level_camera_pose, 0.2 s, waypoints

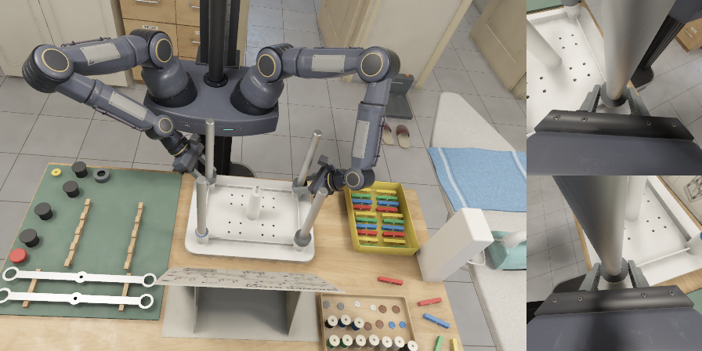R -54 984 741, 68 71 -20, -27 -1 -96, 49. L 249 985 734, -62 71 35, 49 0 87, 49. Base. Camera 1061, 10 79 61, 99 -13 0
R487746435568571480473499404049 L562746433438571535549500587049 B500500500

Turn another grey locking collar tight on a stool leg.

R486746436559570461445500417060 L562746433452571551573500568060
